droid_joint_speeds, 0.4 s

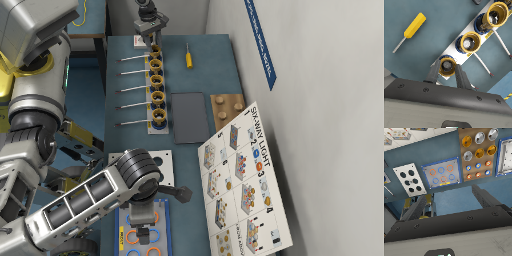R joints 14 111 9 114 -61 102 -153, 299 -391 310, 0 0 -100, 0 -100 0, 110. L joints 80 91 -93 113 95 -65 -40, 364 377 76, 15 -24 -96, -86 -50 -1, 36. Torso joints 335. Base. Camera 318 -681 1081, 12 55 -83, 99 -11 7

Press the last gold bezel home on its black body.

[-0.02, 0.01, 0.01, 0.00, 0.01, -0.01, 0.00, 0.00, -0.03, -0.02, -0.02, -0.02, -0.02, 0.03, 0.01, 0.67, -0.001, 0.000, 0.000, 0.000]
